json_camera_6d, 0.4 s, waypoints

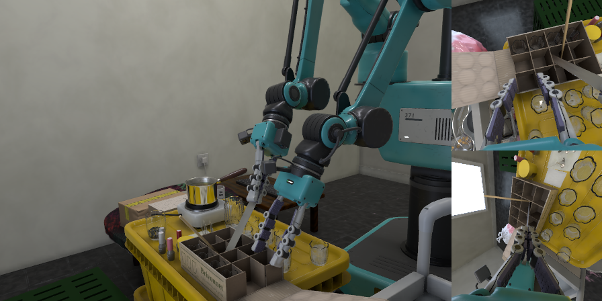R 64 96 769, -29 88 -37, 70 46 54, 0. L 85 193 695, -42 90 -3, -51 -22 83, 47. Camera 396, -5 -98 -19
{"right": {"position": [0.064, 0.096, 0.769], "rotation": [-0.647, 0.099, 0.756, 0.704, 0.457, 0.543], "gripper": 0.000}, "left": {"position": [0.085, 0.193, 0.695], "rotation": [-0.745, -0.367, -0.557, -0.514, -0.216, 0.830], "gripper": 0.047}}

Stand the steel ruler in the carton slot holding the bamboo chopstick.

{"right": {"position": [0.063, 0.100, 0.769], "rotation": [-0.647, 0.098, 0.757, 0.705, 0.456, 0.543], "gripper": 0.000}, "left": {"position": [0.085, 0.193, 0.695], "rotation": [-0.744, -0.368, -0.557, -0.514, -0.217, 0.830], "gripper": 0.046}}
